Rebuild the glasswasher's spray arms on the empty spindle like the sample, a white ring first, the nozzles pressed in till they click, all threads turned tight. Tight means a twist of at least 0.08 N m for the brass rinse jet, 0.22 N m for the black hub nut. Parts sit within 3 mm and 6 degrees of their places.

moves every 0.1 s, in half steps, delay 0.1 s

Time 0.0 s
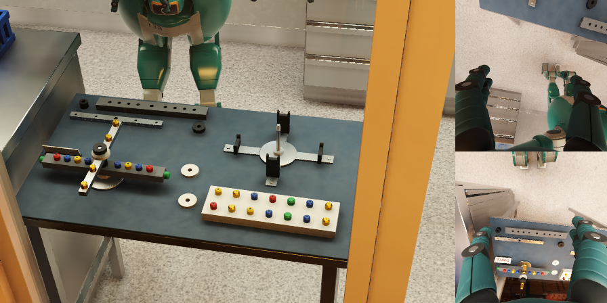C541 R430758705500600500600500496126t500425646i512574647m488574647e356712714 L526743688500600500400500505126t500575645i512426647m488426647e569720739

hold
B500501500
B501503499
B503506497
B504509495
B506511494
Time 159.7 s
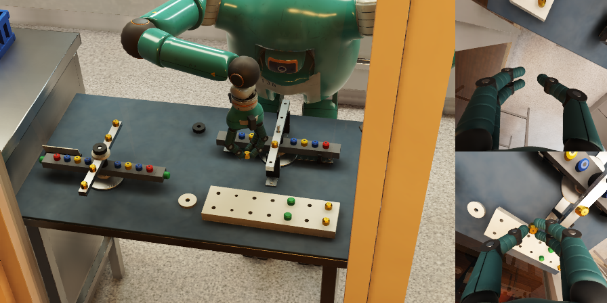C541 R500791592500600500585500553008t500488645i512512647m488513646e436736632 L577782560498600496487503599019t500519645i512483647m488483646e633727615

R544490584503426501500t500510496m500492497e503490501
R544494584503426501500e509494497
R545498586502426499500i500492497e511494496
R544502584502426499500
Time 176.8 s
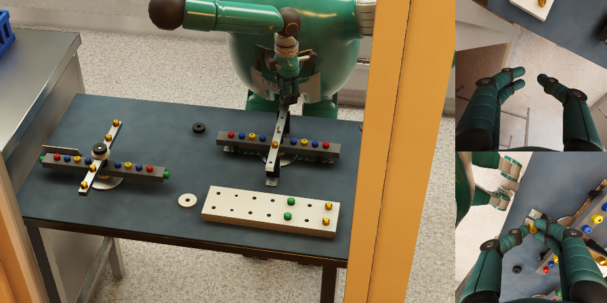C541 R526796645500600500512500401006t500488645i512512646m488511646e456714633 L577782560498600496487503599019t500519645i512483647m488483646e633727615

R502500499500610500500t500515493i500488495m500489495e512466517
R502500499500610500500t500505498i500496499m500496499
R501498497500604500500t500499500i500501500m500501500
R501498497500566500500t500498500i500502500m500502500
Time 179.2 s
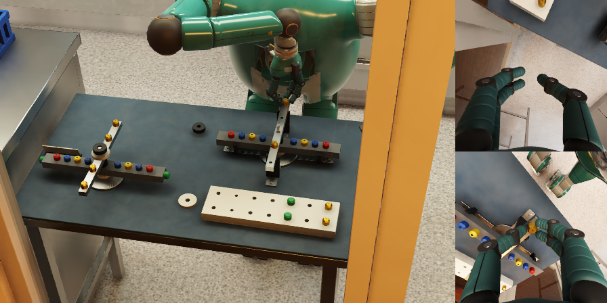C541 R526796644500600500567500574013t500484645i512515646m488515646e453733626 L577782560498600496487503599019t500519645i512483647m488483646e633727615

R502500499500396500500e504520494
R502502499500396500500
R502500499500394500500
R500500500500396500500e505520496
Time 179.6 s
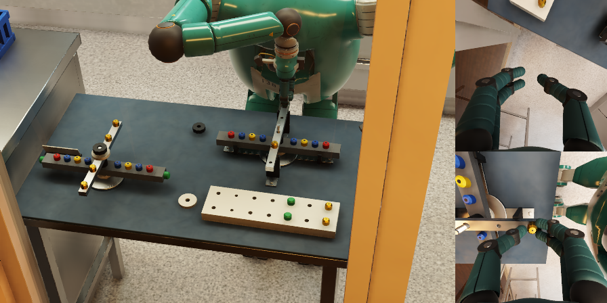C541 R526796644500600500497500600013t500485645i512515646m488515646e454738625 L577782560498600496487503599019t500519645i512483647m488483646e633727615

R501500502500396500500t500504500i500496500m500496500
R503500501500396500500
R503500501500402500500t500499500i500496500m500495500
R501500502498438501500t500504498i500498499m500498499e506508498
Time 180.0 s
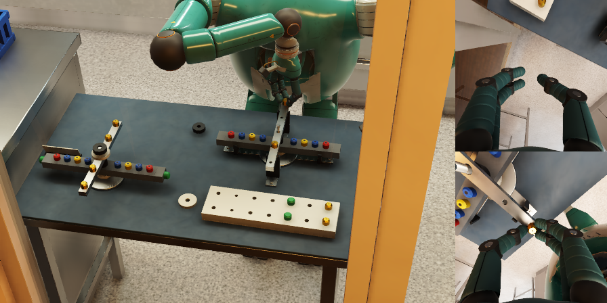C541 R527796644500600500435500576010t500486646i512513647m488513647e454741624 L577782560498600496487503599019t500519645i512483647m488483646e633727615

R500500500498476501500t500512495i500491496m500493497
Rt500519491i500486494m500490495
Rt500519491i500485494m500488495
R500500500500508500500i500484493m500487494
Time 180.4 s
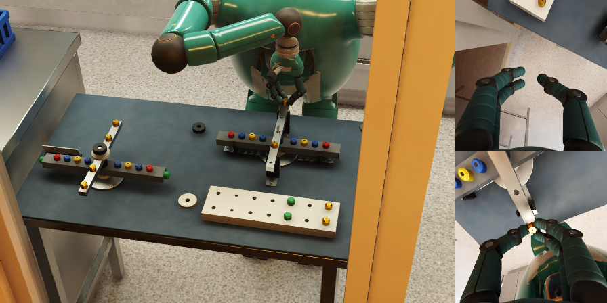C541 R527796644500600500417500555006t500488645i512513646m488511646e455743624 L577782560498600496487503599019t500519645i512483647m488483646e633727615

R500500500500544500500t500518491
R497500499500582500500i500483492e495480504
R497500499500600500500t500519490
R498500501500604500500m500487494
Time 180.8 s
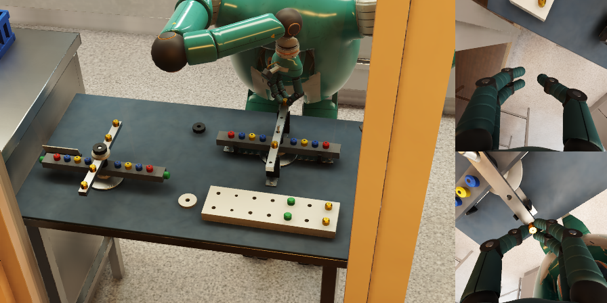C541 R526796644500600500445500583006t500488645i512512646m488510646e454740624 L577782560498600496487503599019t500519645i512483647m488483646e633727615

R498500501499606498500t500520490i500482492
R498500501499606498500m500486494e492474507
R498500501500606500500
R500500500500606500500
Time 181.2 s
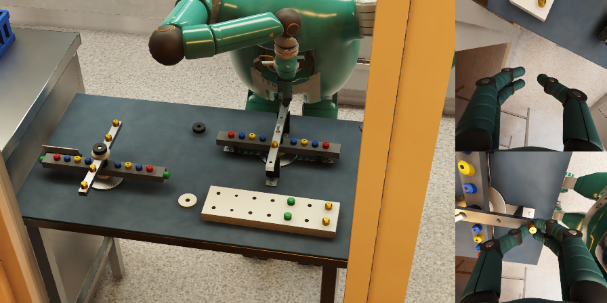C541 R526796644500600500519500598005t500488645i512512646m488510646e453735625 L577782560498600496487503599019t500519645i512483647m488483646e633727615

R500498500499606498500
R498498501499606498500e497472510
R498500501500604500500
R499500503500606500500
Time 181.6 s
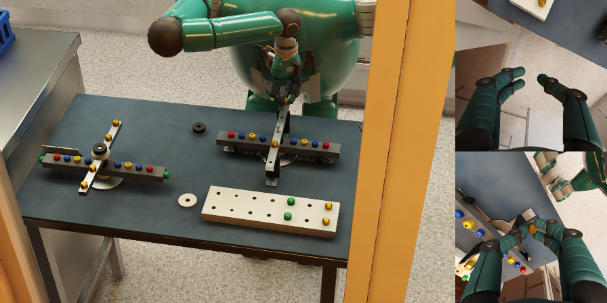C541 R526796644500600500582500557005t500488645i512512646m488510646e453730627 L577782560498600496487503599019t500519645i512483647m488483646e633727615

R501498502499606498500
R499500503499604498500e501474510
R501500502500606500500
R501498502500604500500
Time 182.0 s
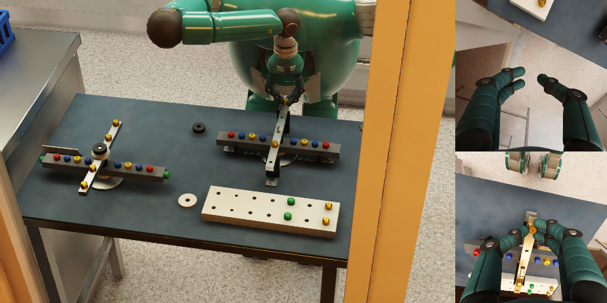C541 R526797645500600500600500493005t500488645i512512646m488510646e453726628 L577782560498600496487503599019t500519645i512483647m488483646e633727615

R503498501500604500500e506470511
R502500499499604498500
R502500499499606498500
R502500499499602498500e507472513
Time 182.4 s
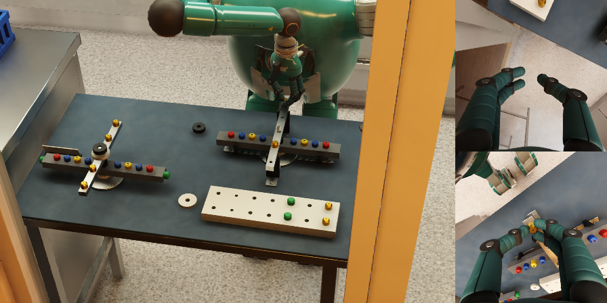C541 R526797645500600500559500419005t500488645i512512646m488509646e455719631 L577782560498600496487503599019t500519645i512483647m488483646e633727615

R502500499500578500500
R502498499500550500500
R500500500500498500500i500486493 L500500500
hold
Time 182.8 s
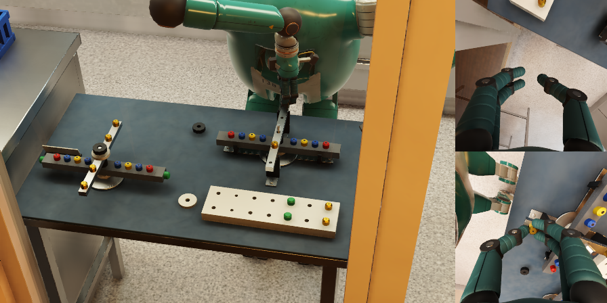C541 R526796645500600500515500401005t500488645i512509645m488512646e456716632 L577782560498600496487503599019t500519645i512483647m488483646e633727615

hold
hold
hold
R499500498502512499500
